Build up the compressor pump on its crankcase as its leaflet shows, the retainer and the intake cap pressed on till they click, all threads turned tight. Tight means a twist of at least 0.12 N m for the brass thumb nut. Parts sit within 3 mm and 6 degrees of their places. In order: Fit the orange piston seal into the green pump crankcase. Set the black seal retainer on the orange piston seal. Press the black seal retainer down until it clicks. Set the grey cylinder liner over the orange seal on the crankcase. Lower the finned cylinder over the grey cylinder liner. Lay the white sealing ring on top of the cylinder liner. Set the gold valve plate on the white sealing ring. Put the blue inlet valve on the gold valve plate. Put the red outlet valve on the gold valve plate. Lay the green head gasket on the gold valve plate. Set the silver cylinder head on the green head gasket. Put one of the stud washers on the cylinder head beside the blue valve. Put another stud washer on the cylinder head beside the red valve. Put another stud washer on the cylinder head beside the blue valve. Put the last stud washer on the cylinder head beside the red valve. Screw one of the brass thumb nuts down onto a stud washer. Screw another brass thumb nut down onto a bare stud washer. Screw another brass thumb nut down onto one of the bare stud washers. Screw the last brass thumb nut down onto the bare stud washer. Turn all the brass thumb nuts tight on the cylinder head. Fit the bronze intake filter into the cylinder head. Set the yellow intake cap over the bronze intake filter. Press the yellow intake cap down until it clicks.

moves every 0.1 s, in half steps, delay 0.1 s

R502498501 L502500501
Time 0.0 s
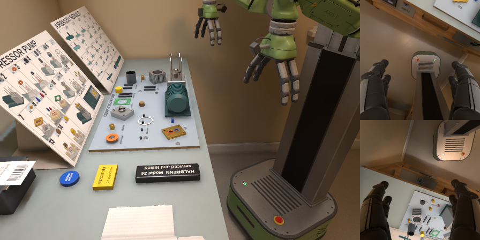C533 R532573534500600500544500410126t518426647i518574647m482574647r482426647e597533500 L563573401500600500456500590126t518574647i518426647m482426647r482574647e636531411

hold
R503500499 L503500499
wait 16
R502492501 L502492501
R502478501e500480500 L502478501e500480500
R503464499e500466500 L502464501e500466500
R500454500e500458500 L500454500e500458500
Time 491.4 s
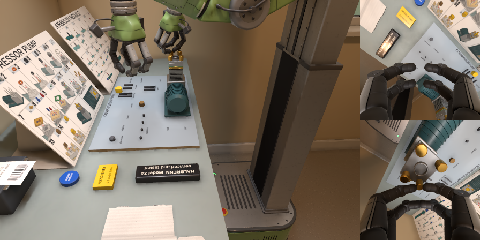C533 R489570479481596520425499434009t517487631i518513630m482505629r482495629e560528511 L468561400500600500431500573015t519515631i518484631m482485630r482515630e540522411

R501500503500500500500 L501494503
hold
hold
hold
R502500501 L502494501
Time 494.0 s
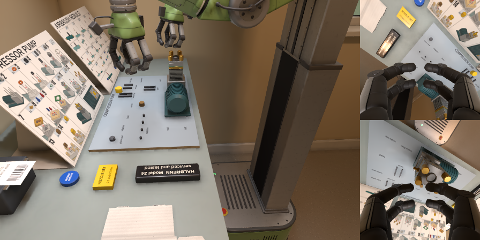C533 R489565472484597483566498425021t518482631i518518631m482518630r482482631e567523515 L467560400500600500431500573015t519515631i518484631m482485630r482515630e540521411

R502518494496452509500
R503524499498476506500
R502524501
R502516501
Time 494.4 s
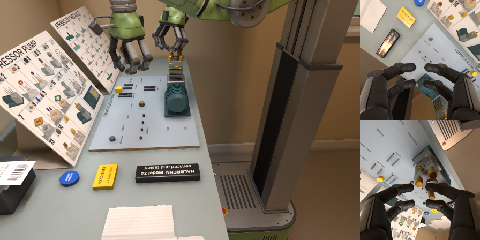C533 R489569471484596477582500443021t518482631i518518631m482518630r482482631e568525516 L467560400500600500431500573015t519515631i518484631m482485630r482515630e540521411

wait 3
R502500501
hold
hold
Ri500499500
Rt500505500i500495500m500495500r500505500
R502498501500502500500
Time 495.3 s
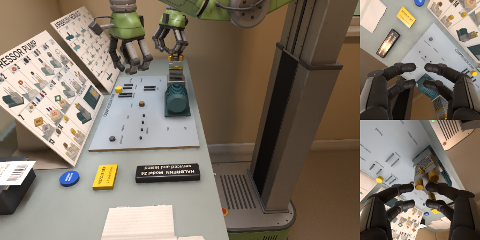C533 R489571471484596477582500443020t518482631i518518631m482518630r482482630e568525516 L467560400500600500431500573015t519515631i518484631m482485630r482515630e540521411

Rt500505500i500495500r500505500
Rt500499500i500495500m500495500r500505500
R502500501500502500500t500498499i500500499m500495500r500505500
Ri500500499m500495500r500505500
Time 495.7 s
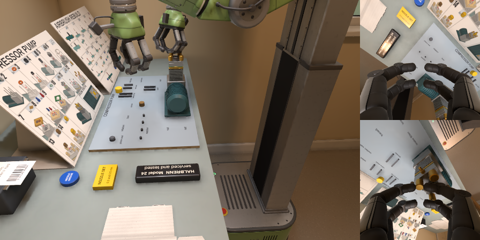C533 R489570471484596477581500442013t518485631i518514631m482512630r482488631e568525516 L467560400500600500431500573015t519515631i518484631m482485630r482515630e540521411

Rm500495500r500505500
R502498501500504500500m500495500r500505500
R498498504500522500500m500495500r500504500
R498500506500542500500t500508496i500489494m500491493r500509493
